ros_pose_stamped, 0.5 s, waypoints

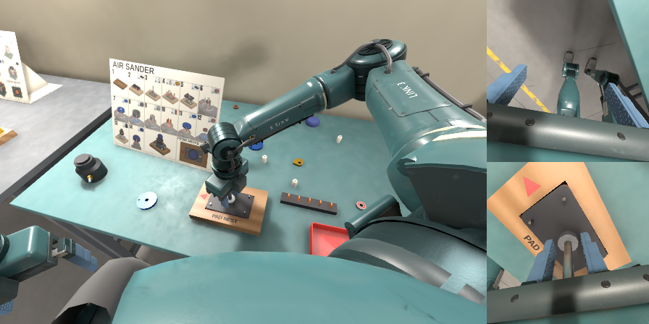R 374 -156 53, 1 0 -100, 42 -91 0, 36. L 318 200 154, -1 0 -100, 0 -100 0, 110. Base. Head -30 48. Camera 97 -40 531, 58 -33 -74, -50 -87 0
right_pose: {position: {x: 0.3737, y: -0.1561, z: 0.0533}, orientation: {x: 0.977, y: 0.215, z: 0.002, w: 0.002}}
right_gripper: {position: 0.0360}
left_pose: {position: {x: 0.3178, y: 0.2003, z: 0.1537}, orientation: {x: -1.000, y: -0.001, z: 0.004, w: 0.001}}
left_gripper: {position: 0.1100}
base: {forward: 0.0000, left: 0.0000, turn_left: 0.000}
head: {pan: -0.524, tilt: 0.838}

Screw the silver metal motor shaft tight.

right_pose: {position: {x: 0.3738, y: -0.1562, z: 0.0527}, orientation: {x: 0.913, y: 0.409, z: 0.001, w: 0.003}}
right_gripper: {position: 0.0000}
left_pose: {position: {x: 0.3179, y: 0.2005, z: 0.1536}, orientation: {x: -1.000, y: -0.001, z: 0.004, w: 0.001}}
